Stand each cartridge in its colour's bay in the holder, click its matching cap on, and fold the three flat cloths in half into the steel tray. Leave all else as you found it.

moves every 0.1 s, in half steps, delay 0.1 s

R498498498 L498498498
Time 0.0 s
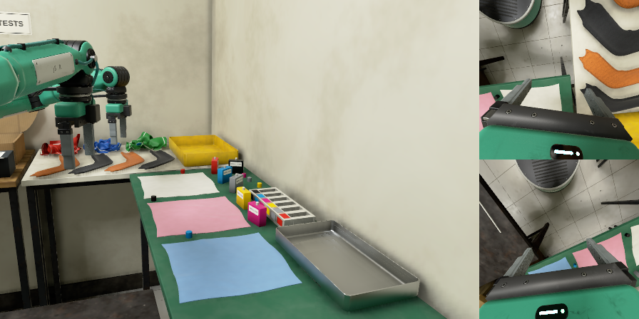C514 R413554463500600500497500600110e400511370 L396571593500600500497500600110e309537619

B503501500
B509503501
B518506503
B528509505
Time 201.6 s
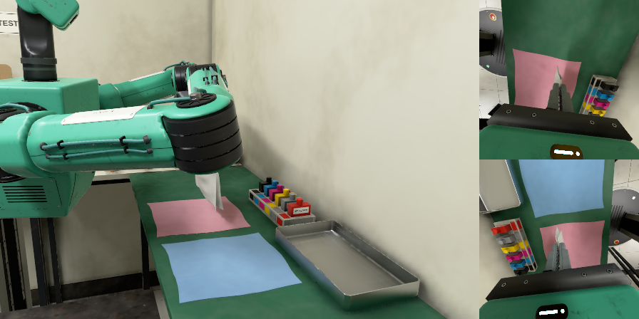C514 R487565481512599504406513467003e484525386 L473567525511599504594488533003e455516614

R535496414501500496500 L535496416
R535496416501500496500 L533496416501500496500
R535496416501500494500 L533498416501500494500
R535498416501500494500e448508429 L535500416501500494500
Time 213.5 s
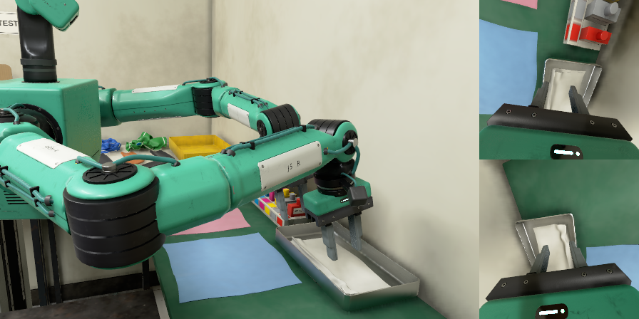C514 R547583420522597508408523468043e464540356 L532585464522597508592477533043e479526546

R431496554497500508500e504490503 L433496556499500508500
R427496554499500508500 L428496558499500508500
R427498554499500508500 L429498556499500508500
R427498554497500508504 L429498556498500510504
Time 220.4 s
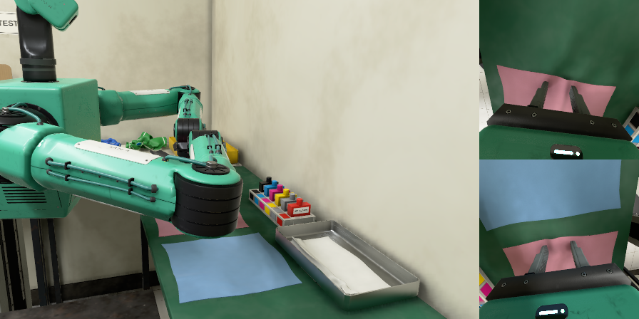C514 R478604486499600500405499468045e487550393 L465605532500600500595500532045e451538623

R500504500500500500493 L498504500500500500494
hold
hold
hold
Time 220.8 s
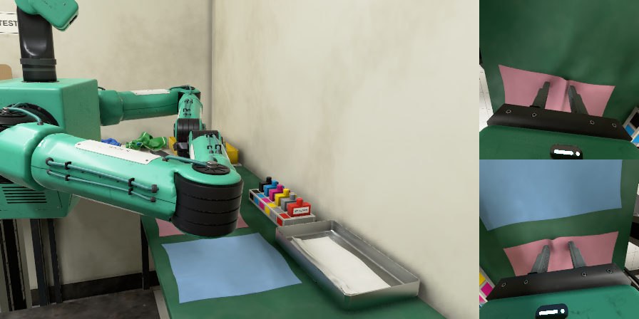C514 R479604486500600500405500468039e487550393 L465605532500600500595500532039e450538623

R498504500500500500494 L500504500500500500493
hold
hold
hold
R498504500500500500491 L498504500500500498492
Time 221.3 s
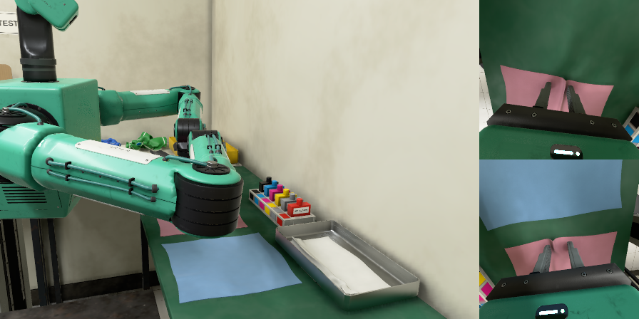C514 R479604486500600500405500468033e487550393 L465605532500600500595500532033e450538623

hold
hold
hold
R498504498502500502494 L498504500500500500494
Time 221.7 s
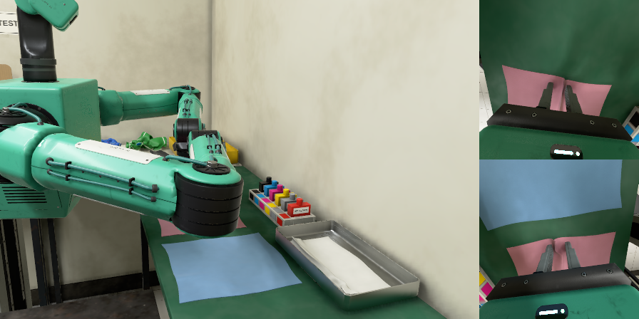C514 R479604486500600500405500468025e487550393 L465605532500600500595500532025e450538623

hold
R500504498500500500500
hold
R498504500500500500493 L500504500500500500493
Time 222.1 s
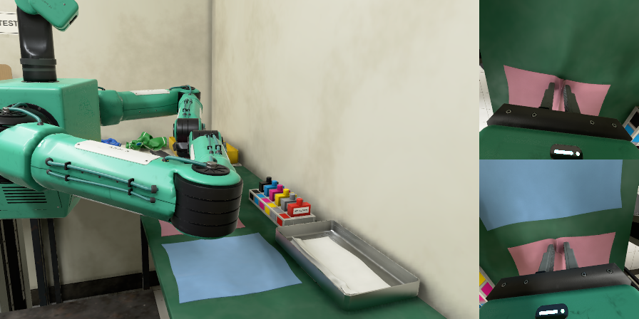C514 R479604486499600500405500468020e487550393 L465605532500600500595500532020e450538623

hold
hold
hold
R498504498500500500494 L500504500500500500495
hold
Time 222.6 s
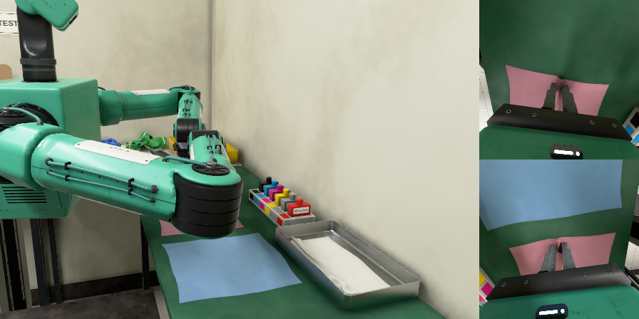C514 R479604486499600500405500468006e487550393 L465605532500600500595500532007e450538623

R498504498500500500503
hold
R498504498500500500495 L498504500500500500495
hold
hold
